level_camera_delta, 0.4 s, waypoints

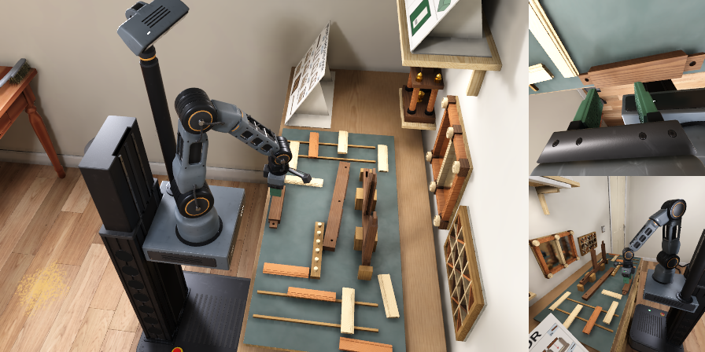R 6 1230 1144, -4 99 12, -20 11 -97, 52. Base. Camera 1322, -2 72 70, 100 3 0

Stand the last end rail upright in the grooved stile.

R503501518517592513500 B500500500
